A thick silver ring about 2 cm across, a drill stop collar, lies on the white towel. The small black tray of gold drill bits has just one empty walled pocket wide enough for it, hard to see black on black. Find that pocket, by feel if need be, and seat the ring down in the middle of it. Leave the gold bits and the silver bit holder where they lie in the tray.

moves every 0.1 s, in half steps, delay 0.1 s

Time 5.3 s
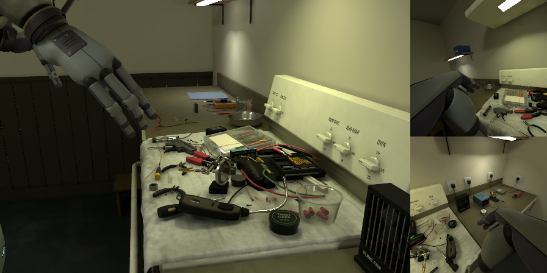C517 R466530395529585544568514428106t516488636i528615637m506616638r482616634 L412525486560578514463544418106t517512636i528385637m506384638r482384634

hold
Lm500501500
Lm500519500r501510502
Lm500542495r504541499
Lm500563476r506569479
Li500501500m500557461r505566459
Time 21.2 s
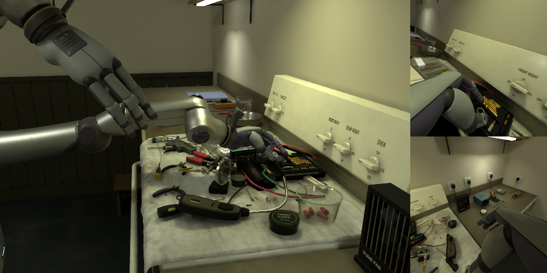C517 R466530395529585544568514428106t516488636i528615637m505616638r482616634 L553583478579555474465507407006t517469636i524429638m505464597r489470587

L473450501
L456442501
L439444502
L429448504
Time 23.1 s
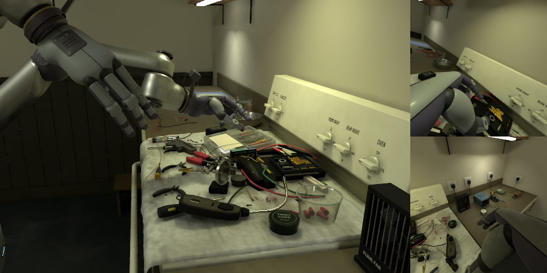C517 R466530395529585544568514428106t516488636i528615637m505616638r482616634 L525560479579555474465507407018t516477636i525421638m506464598r489469588

done
